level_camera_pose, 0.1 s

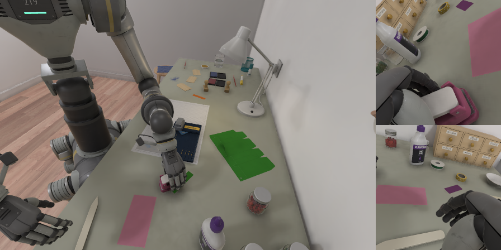R -294 452 180, 25 91 35, 81 0 -58, 68, tips 13 -1 105, 18 79 105, 3 80 105, -11 79 103, -23 81 89. L -32 522 328, 0 100 -1, -45 1 89, 51, tips 13 -7 105, 18 -71 105, 4 -69 105, -10 -70 102, -23 -72 92. Camera 545, 3 64 77, 100 -5 0
R427613295525591535581500442068t500500500i500500500m500500500r500500500l500500500 L492630332500600499455501589051t500500500i500500500m500500500r500500500l500500500

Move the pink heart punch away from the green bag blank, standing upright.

Rt500501500m500499500 L492630332500600499455501589044t500497500i500504500m500505500r500505500l500505500
